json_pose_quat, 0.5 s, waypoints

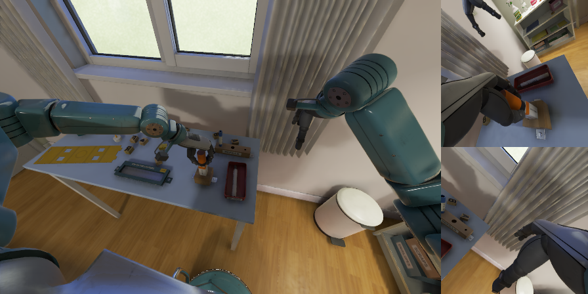R 565 -107 247, 0 0 -100, 100 0 0, 96, tips 15 -12 123, 21 106 124, 4 106 125. L 467 184 117, 0 0 -100, -57 82 0, 21, tips 15 -29 124, 24 -65 125, 5 -65 125. Base. Camera 167 23 547, 66 20 -73, 29 -96 0
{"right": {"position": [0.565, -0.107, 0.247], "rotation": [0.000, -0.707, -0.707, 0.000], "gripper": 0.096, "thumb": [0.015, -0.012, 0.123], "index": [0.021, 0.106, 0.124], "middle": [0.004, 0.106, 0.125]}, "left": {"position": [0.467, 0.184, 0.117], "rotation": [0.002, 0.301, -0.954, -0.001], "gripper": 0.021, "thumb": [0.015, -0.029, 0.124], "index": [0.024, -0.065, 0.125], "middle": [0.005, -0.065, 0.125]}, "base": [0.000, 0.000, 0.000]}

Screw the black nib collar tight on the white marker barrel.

{"left": {"position": [0.467, 0.184, 0.116], "rotation": [0.000, -0.123, -0.992, -0.001], "gripper": 0.006, "thumb": [0.016, -0.048, 0.118], "index": [0.023, -0.057, 0.123], "middle": [0.005, -0.058, 0.122]}}
